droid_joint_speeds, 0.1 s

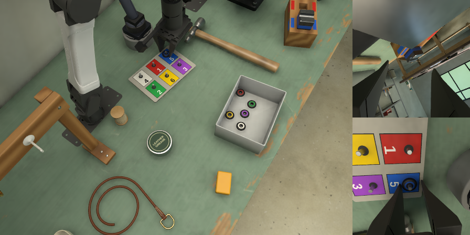R joints 78 18 108 53 84 -14, 115 -7 19, -10 5 -99, -99 -4 9, 34. L joints 8 -49 142 37 92 -46, 299 305 144, 76 -7 -65, 54 63 56, 75. Camera 501 -428 701, -30 33 -90, 82 57 -6

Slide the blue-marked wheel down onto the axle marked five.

[-0.03, -0.16, -0.21, 0.32, 0.01, 0.00, 0.47, 0.00, 0.00, 0.00, 0.00, 0.00, 0.00, 0.00]
